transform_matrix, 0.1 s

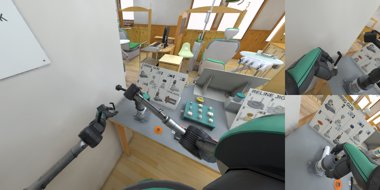R 504 -171 143, 1 0 -100, 65 -76 1, 60, tips 15 10 124, 24 85 126, 6 85 125, -10 40 66, -21 39 59. L 479 1 179, 44 -70 -57, -85 -53 -1, 9, tips 15 -31 124, 15 -65 125, 7 -45 65, -10 -42 58, -22 -41 53. Base. Head -20 40. Camera 86 -29 611, 71 -26 -65, -34 -94 0
right matrix: 0.762 0.648 0.012 0.504 0.648 -0.762 -0.002 -0.171 0.008 0.009 -1.000 0.143; gripper: 0.060; thumb: 0.015 0.010 0.124; index: 0.024 0.085 0.126; middle: 0.006 0.085 0.125; ring: -0.010 0.040 0.066; little: -0.021 0.039 0.059
left matrix: 0.294 -0.848 0.441 0.479 -0.484 -0.530 -0.696 0.001 0.824 -0.009 -0.567 0.179; gripper: 0.009; thumb: 0.015 -0.031 0.124; index: 0.015 -0.065 0.125; middle: 0.007 -0.045 0.065; ring: -0.010 -0.042 0.058; little: -0.022 -0.041 0.053
base: 0.000 0.000 0.000
head: -0.349 0.699

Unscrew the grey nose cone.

right matrix: 0.762 0.648 0.013 0.504 0.648 -0.762 -0.002 -0.171 0.009 0.010 -1.000 0.139; gripper: 0.061; thumb: 0.015 0.009 0.124; middle: 0.006 0.084 0.125
left gripper: 0.000; thumb: 0.015 -0.037 0.123; index: 0.016 -0.059 0.124; middle: 0.007 -0.045 0.064; little: -0.021 -0.041 0.053
